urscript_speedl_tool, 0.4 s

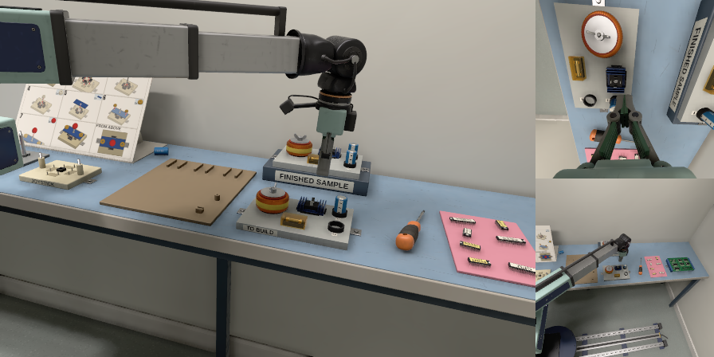R 133 281 760, -4 100 2, 18 -1 98, 0. Base. Camera 388, 2 38 93, 100 -6 0

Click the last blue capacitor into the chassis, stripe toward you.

speedl(in_tool([0.158, 0.112, 0.008, -0.06, 0.09, -1.29]), a=5)
rq_move(255)
set_base([0.000, 0.000, 0.000])
